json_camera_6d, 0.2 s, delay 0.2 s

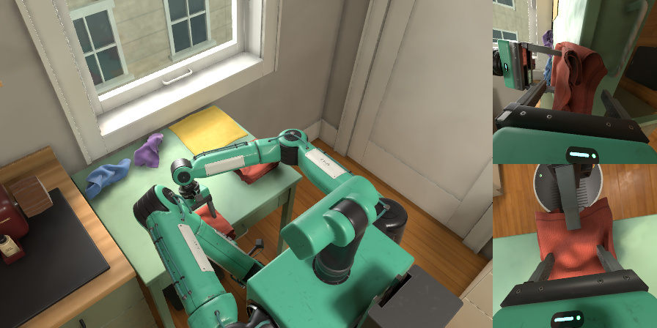R -151 201 1342, 26 84 47, -75 48 -46, 85. L -109 265 1321, -62 -33 71, 19 82 54, 110. Base. Camera 1912, 1 -67 -74
{"right": {"position": [-0.151, 0.201, 1.342], "rotation": [0.613, 0.234, -0.755, -0.748, 0.481, -0.457], "gripper": 0.085}, "left": {"position": [-0.109, 0.265, 1.321], "rotation": [0.760, -0.469, 0.449, 0.187, 0.820, 0.541], "gripper": 0.110}, "base": [0.000, 0.000, 0.000]}

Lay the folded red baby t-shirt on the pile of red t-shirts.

{"right": {"position": [-0.151, 0.202, 1.344], "rotation": [0.612, 0.233, -0.756, -0.748, 0.483, -0.456], "gripper": 0.085}, "left": {"position": [-0.118, 0.250, 1.323], "rotation": [0.760, -0.469, 0.449, 0.182, 0.818, 0.546], "gripper": 0.110}, "base": [0.000, 0.000, 0.000]}
